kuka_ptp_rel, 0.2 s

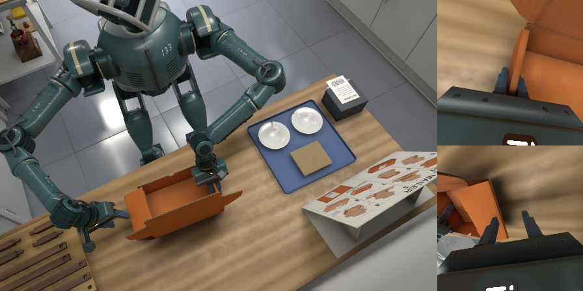R joints 91 51 -87 77 -69 85 -156, 532 -261 87, -3 39 -92, 4 -92 -39, 50. L joints 98 23 -109 99 -116 69 -93, 538 65 22, 48 2 -88, 5 -100 0, 14. Torso joints 262. Base. Camera 910 -34 1121, -44 14 -89, 36 93 -3

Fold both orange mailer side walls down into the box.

R: PTP_REL {A1 -1.29, A2 -2.06, A3 0.29, A4 1.82, A5 0.04, A6 -2.71, A7 3.33}
